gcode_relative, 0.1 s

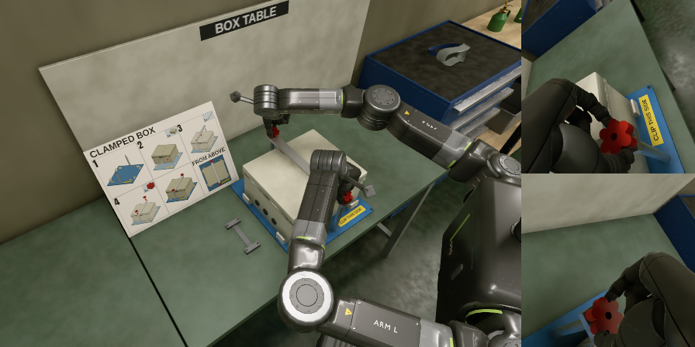R 641 -315 196, 0 0 -100, 4 -100 0, 18, tips 9 24 124, 14 69 125, 6 45 62, -10 42 56, -22 42 51. L 353 -145 196, 0 -1 -100, 33 94 -1, 18, tips 24 -25 124, 18 -71 126, 6 -45 63, -10 -43 56, -22 -42 51. Base. Camera 339 487 943, 26 -61 -75, -92 -40 1

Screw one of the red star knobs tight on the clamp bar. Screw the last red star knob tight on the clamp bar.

T1 G91 G1 X0.0 Y0.0 Z0.0 A0.0 B0.0 C0.0 S3.2
T1 M100 (thumb) -3.4 -8.8 5.1
T1 M100 (index) -1.3 7.9 3.9
T2 G91 G1 X0.0 Y0.0 Z0.0 A0.0 B0.0 C0.0 S2.4
